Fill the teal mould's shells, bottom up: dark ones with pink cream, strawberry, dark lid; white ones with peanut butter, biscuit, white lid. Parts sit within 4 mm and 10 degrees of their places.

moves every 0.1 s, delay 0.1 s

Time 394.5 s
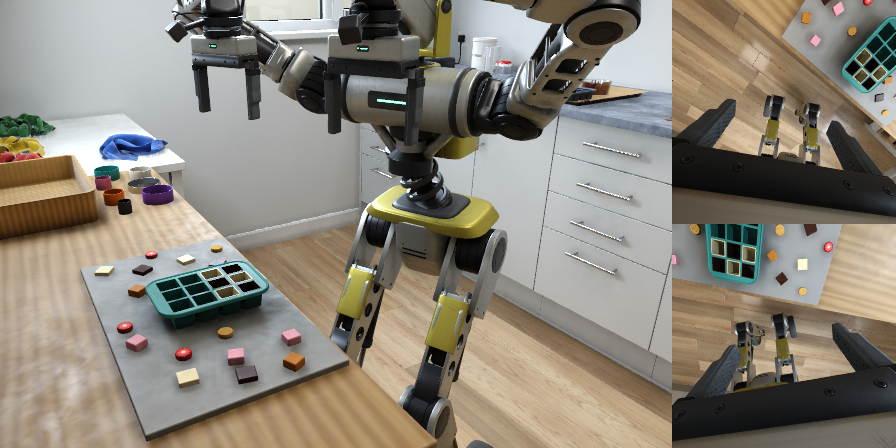C522 R453546497500600500418500557110e428505563 L512543437500600500418500557110e583501438

hold
B500500497
B501500489
B503500477
B505500465
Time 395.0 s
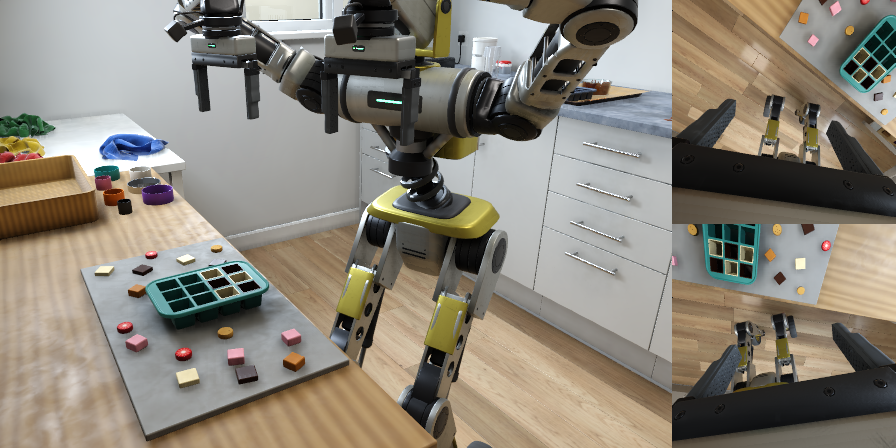C522 R451546500500600500421500561110e429505567 L507543438500600500421500561110e579501437

L499500500 B506500455
R499500501 B507500446
L499500501 B508499438
B509499431
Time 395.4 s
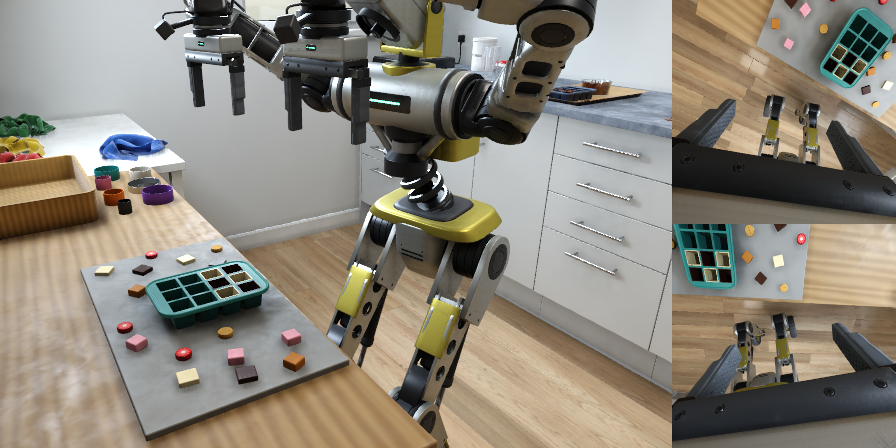C522 R444546512500600500430500572110e432505582 L491543442500600500430500572110e561501430

B510499426
B511500422
L500500500 B511500421
B510499421
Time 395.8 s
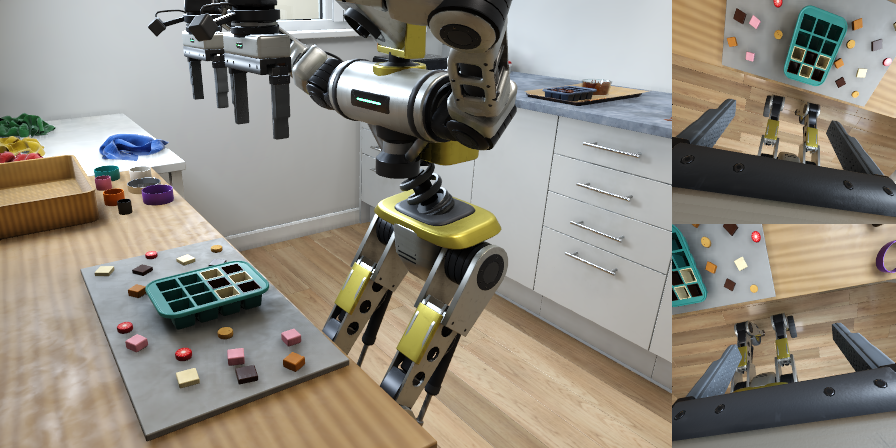C522 R437546532500600500448500586110e441505603 L467543454500600500448500586110e532501426

B510499422
B510499425
B509499431
B508499438
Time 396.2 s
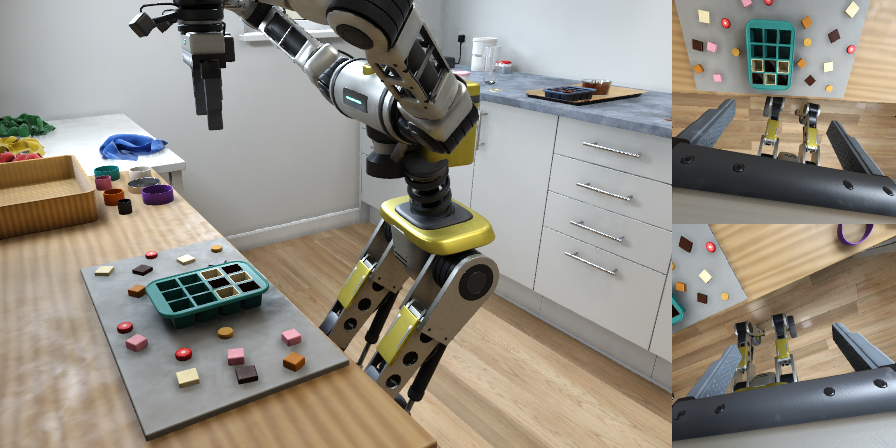C522 R435547553500600500469500595110e455505621 L447543470500600500469500595110e504501428

B507500446
B506500455
L500500499 B504500465
B503500476
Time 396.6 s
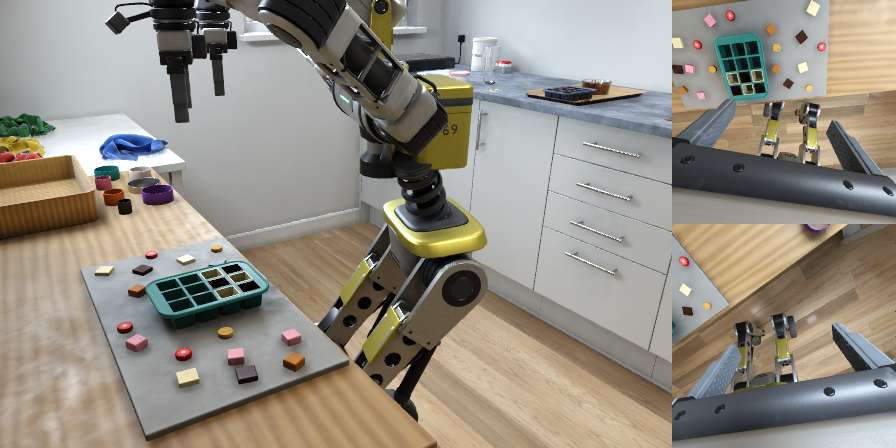C522 R436547566500600500482500598110e465505631 L436543482500600500482500598110e487501433

L501500499 B502500488
R500500498 L501500498
hold
hold
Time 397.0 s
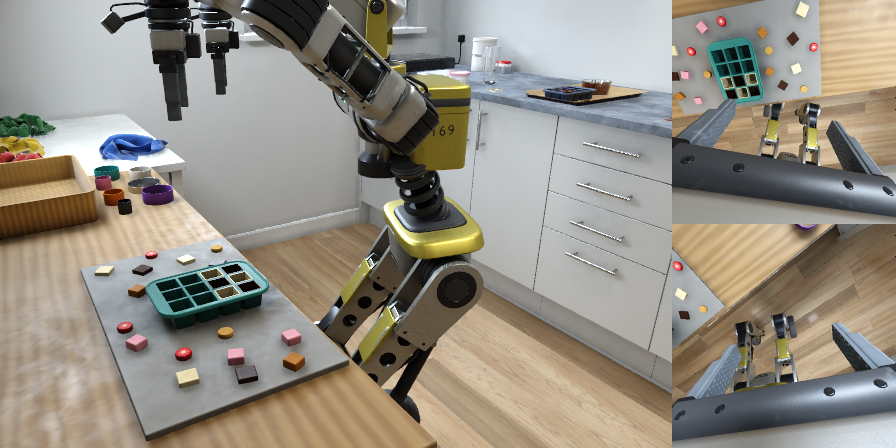C522 R437547567500600500484500599110e467505632 L435543484500600500484500599110e485501433

hold
hold
L500501499500500500460
L499505494500497500460
L498510487500494500460
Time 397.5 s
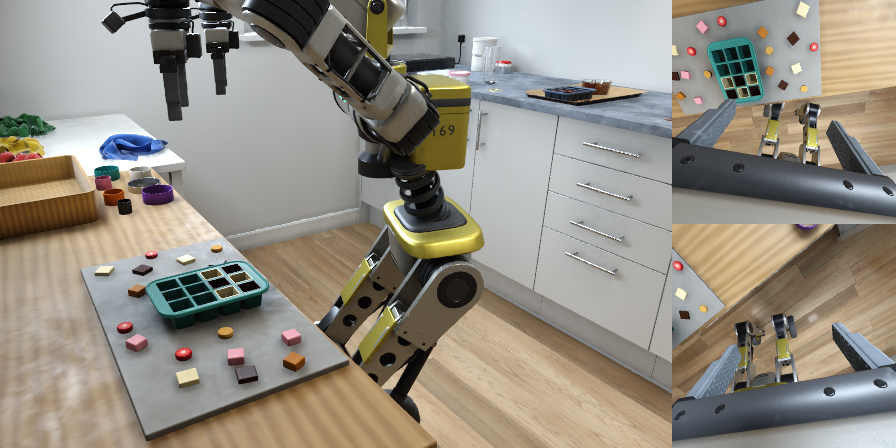C522 R437547568500600500484500599110e467505632 L435543483500600500484500599087e485501433

L498516479500491500461
L497521472500489500500
L497528467500489500500
L496534464500488500500
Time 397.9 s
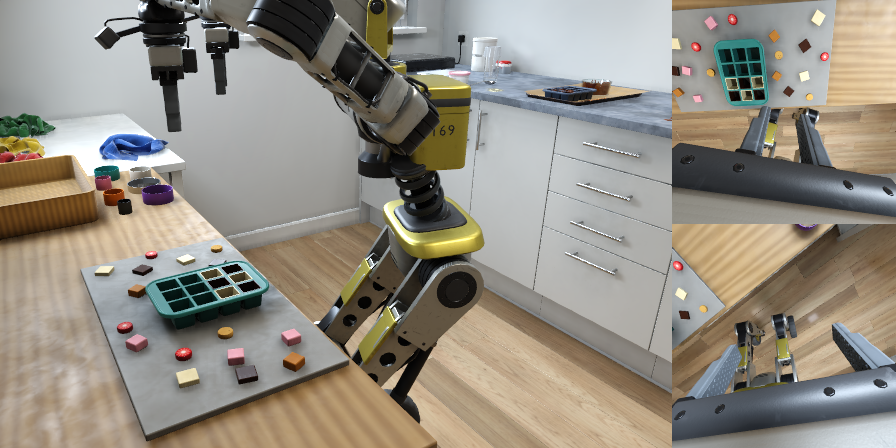C522 R437547568500600500484500599110e467505632 L434551474500600500470500595033e488507425

L496537463500488500500e512517480
L496537463500488500500
L496536463500489500500
L496537463500489500500
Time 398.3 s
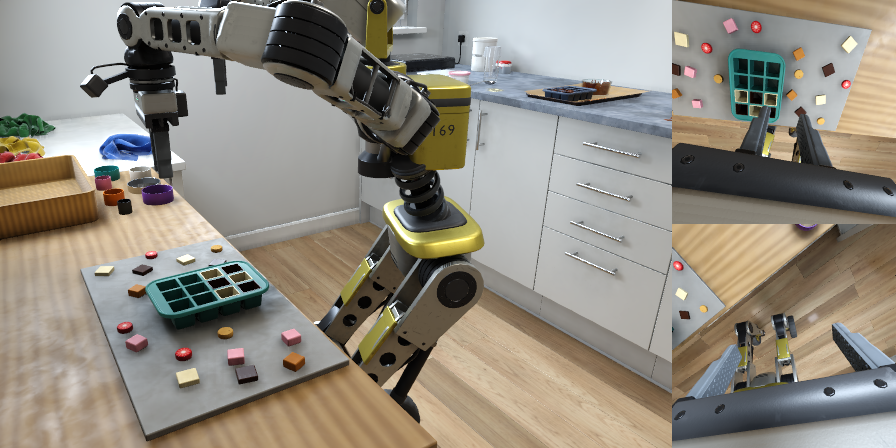C522 R437546568500600500484500599110e467505632 L432566458500600500454500589033e493515417

L496537463499488500500
L496536463499488500500
L496536463500488500500e508514491
L496537463500488500500
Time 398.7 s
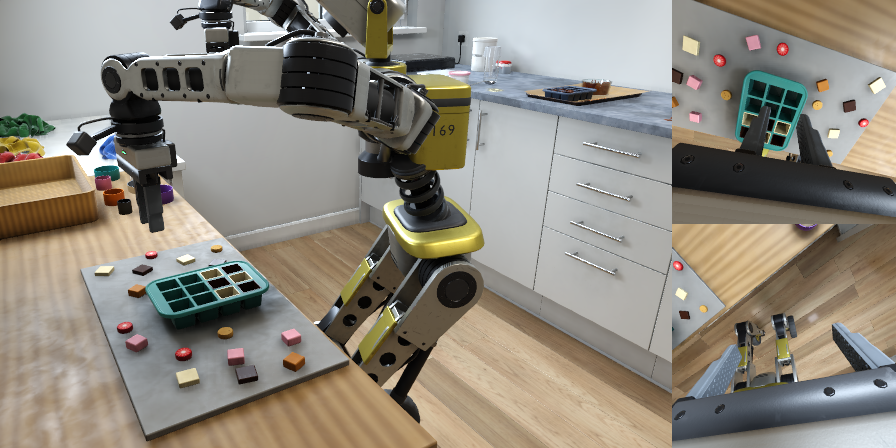C522 R437547568500600500484500599110e467505632 L430582442500600500439500580033e496523412

L496536467500489501500
L497536472500489501500
L497533476499488500500e501519495
L498529480499488500500
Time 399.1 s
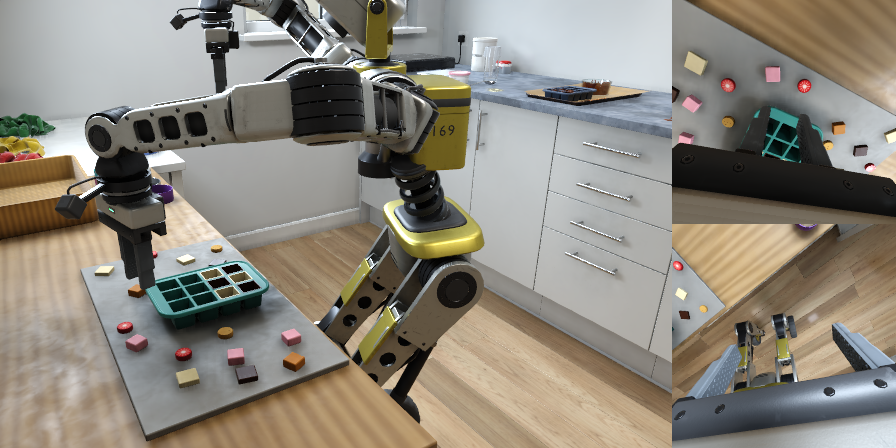C522 R437546567500600500484500599110e467505632 L429598429500600500427500568033e497530410

L498524485500488500500
L499520489500489500500
L499514493500491500500
L499509497500494501500
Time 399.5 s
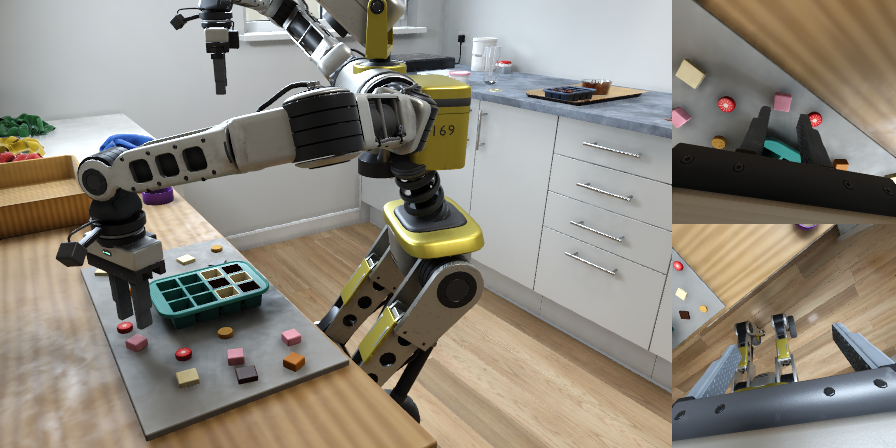C522 R437547568500600500484500599110e467505632 L428608422500600500416500555033e496534409

L500504499500497500500
L500501500500499500500
hold
L500500500
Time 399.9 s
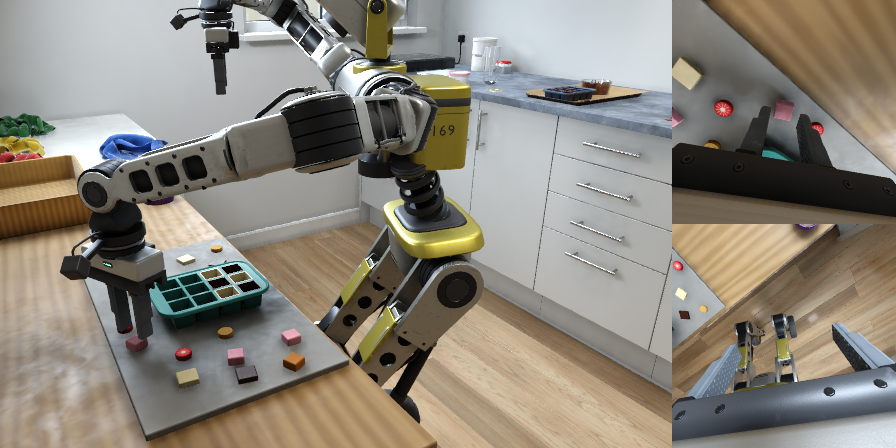C522 R437547568500600500484500599110e467505632 L428609422500600500414500551033e496534409

L500501500
L500508499
L500514499
L500512499
L500505500
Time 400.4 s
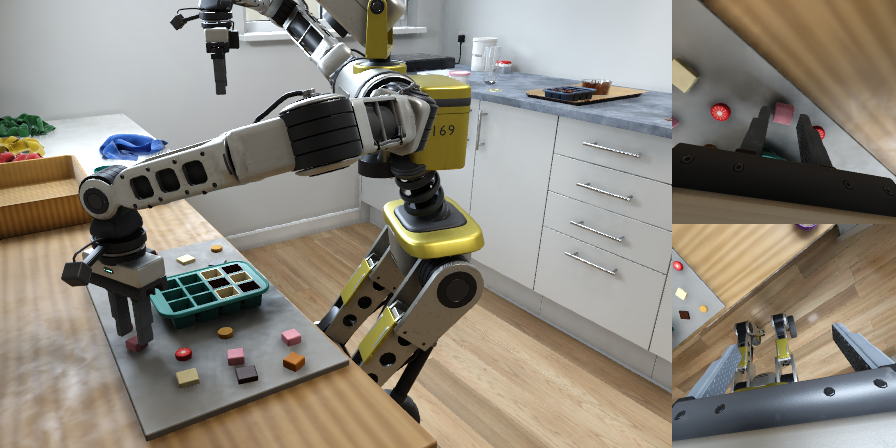C522 R437547567500600500484500599110e467505632 L428613422500600500414500551033e495536409

L500501500
L500500500500500500487
hold
L500500500
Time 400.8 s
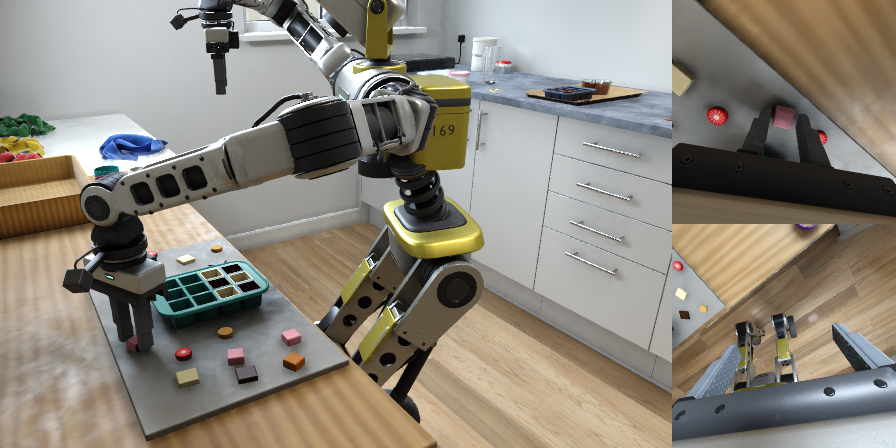C522 R437547568500600500484500599110e467505632 L428614422500600500414500551022e495536409

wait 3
L500491500500499500500
L501482502500496500500
L504475508500491500500
L509476515500486500500
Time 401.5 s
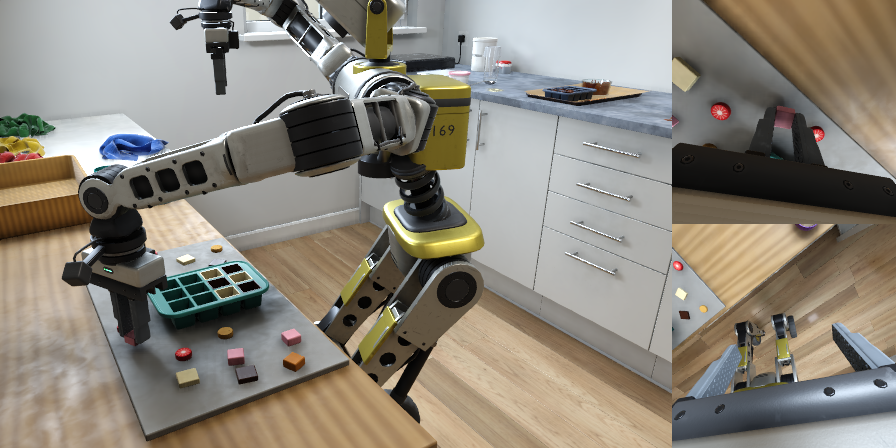C522 R437547567500600500484500599110e467505632 L428609422500600500412500547022e497534409

L514481523500483500500
L518488529500481500500
L519494533500481500500e506493499
L519498534500481499500
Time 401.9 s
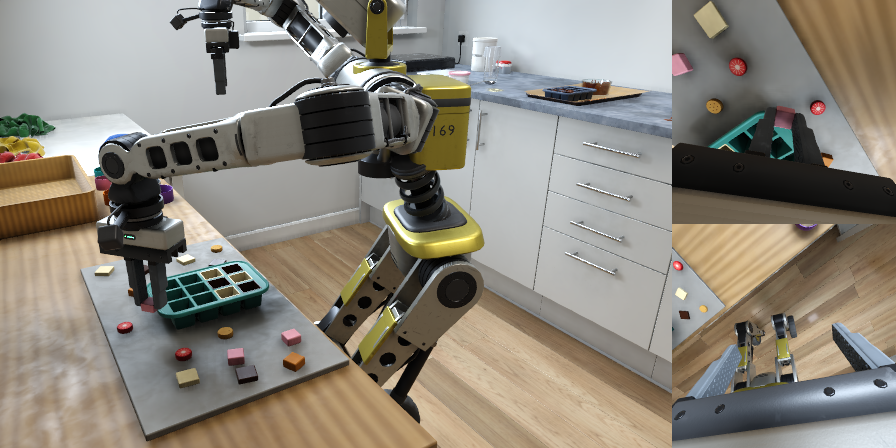C522 R437547568500600500484500599110e467505632 L434602433499600500403499524022e501531408

L519500534500481499500
L520500533501480500500
L520500533501480500500
L519500533500481500500
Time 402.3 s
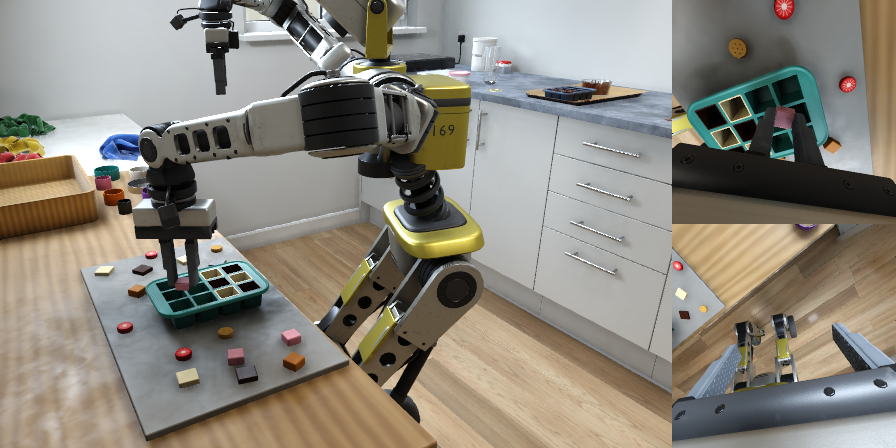C522 R437546567500600500484500599110e467505632 L444601449500600500400500492022e501530408

L519501534500481500500
L519502533500480500500e492491505
L517503529501480500500
L514503524501481500500
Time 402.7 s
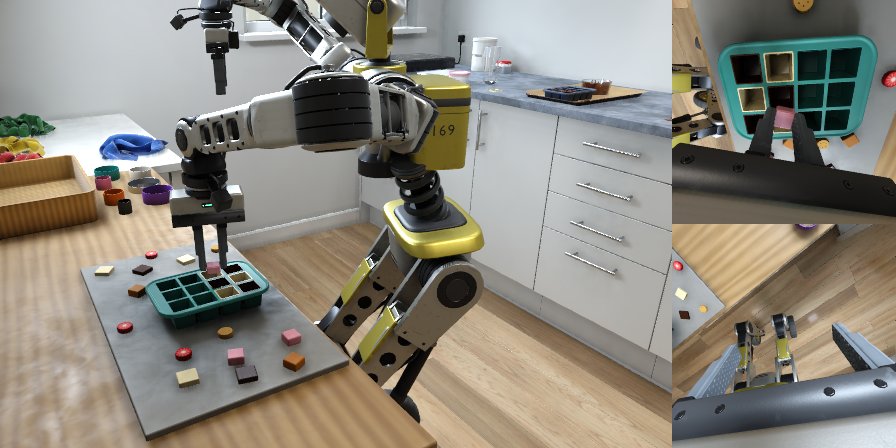C522 R437547568500600500484500599110e467505632 L452602462499600500407499464022e498527410

L510503516500484499500
L506503510500488499500
L503502505
hold
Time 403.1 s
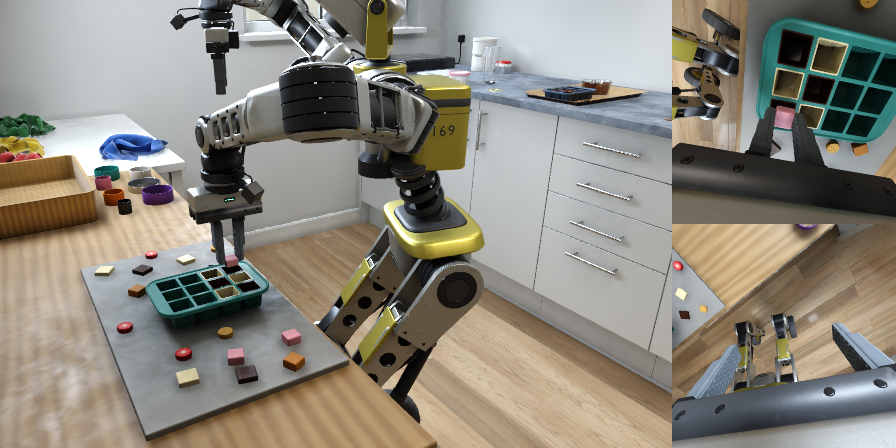C522 R436547568500600500484500599110e467505632 L455603467500600500414500449022e495526412

hold
hold
L499505500500499500500
L499509499
